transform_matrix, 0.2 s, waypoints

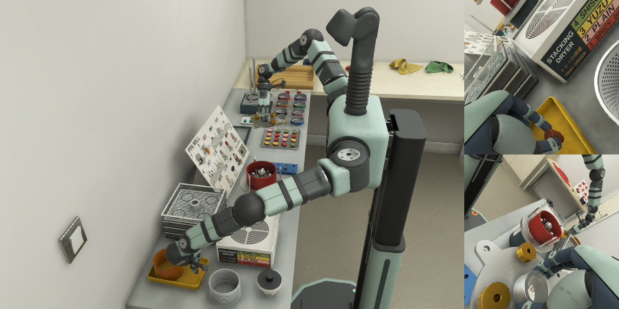R 390 -445 271, 0 0 -100, -1 100 0, 35, tips 13 15 104, 20 62 105, 6 63 105, -9 36 47. L 544 264 47, 0 0 -100, 1 100 0, 4, tips 13 -27 104, 13 -50 105, 6 -38 54, -8 -36 48. Base. Camera 187 1135 1118, 19 -81 -55, -98 -19 -5
right matrix: -1.000 -0.012 0.001 0.390 -0.012 1.000 0.004 -0.445 -0.001 0.004 -1.000 0.271; gripper: 0.035; thumb: 0.013 0.015 0.104; index: 0.020 0.062 0.105; middle: 0.006 0.063 0.105; ring: -0.009 0.036 0.047
left matrix: -1.000 0.011 -0.004 0.544 0.011 1.000 -0.001 0.264 0.004 -0.001 -1.000 0.047; gripper: 0.004; thumb: 0.013 -0.027 0.104; index: 0.013 -0.050 0.105; middle: 0.006 -0.038 0.054; ring: -0.008 -0.036 0.048
base: 0.000 0.000 0.000

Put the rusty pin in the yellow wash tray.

right matrix: -1.000 -0.012 0.002 0.390 -0.012 1.000 0.005 -0.444 -0.002 0.005 -1.000 0.273; gripper: 0.020; thumb: 0.017 0.046 0.094; index: 0.019 0.047 0.102; middle: 0.005 0.048 0.099
left matrix: -1.000 0.012 -0.003 0.544 0.012 1.000 -0.001 0.264 0.003 -0.001 -1.000 0.041; gripper: 0.000; thumb: 0.014 -0.033 0.102; index: 0.014 -0.043 0.103
